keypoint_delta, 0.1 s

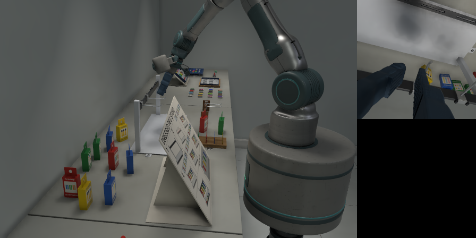R -75 397 1442, -41 91 0, -13 -6 -99, 20. Base. Camera 611, 0 34 94, 100 -1 0

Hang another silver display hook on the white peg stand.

R526507528502501500502501500 B500500500
